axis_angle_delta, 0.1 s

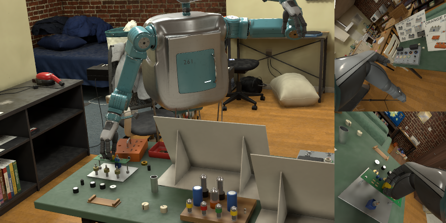R 329 -509 81, 1 -2 -100, 64 -76 2, 14, tips 15 33 124, 24 61 125, 7 62 125. L 415 315 492, 0 0 -100, -100 0 0, 96, tips 15 12 123, 21 -106 124, 4 -106 125. Base. Camera 1996 -953 807, -88 37 -31, 41 91 -6

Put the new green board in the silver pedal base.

right position: 0.0 0.0 -0.6; gripper: 0.0; thumb: 0.1 1.0 -0.3; index: -0.1 -0.4 -0.1; middle: 0.0 -0.5 -0.2
left position: 0.0 0.0 0.0
base: 0.0 0.0 0.0
